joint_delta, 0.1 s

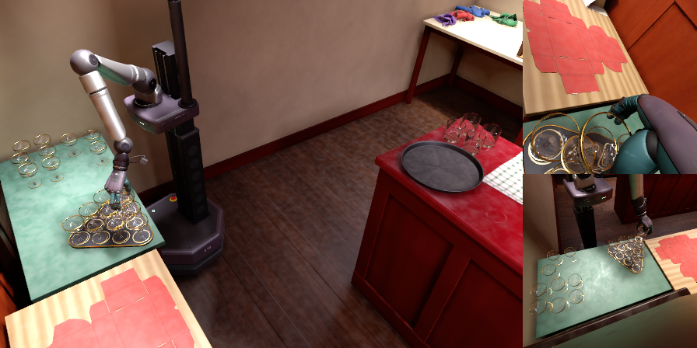R joints -16 53 28 117 40 -33 -48, 421 298 219, 1 -2 -100, 86 51 0, 81, tips 16 -2 124, 24 94 125, 6 94 126, -10 43 56, -22 41 51. Torso joints 836. Base. Camera 893 1605 1483, -53 -53 -66, -71 70 0

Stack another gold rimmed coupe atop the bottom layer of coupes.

R507511509499498490493485t500512501i499493501m500495500r500499500l501500500 B500500500
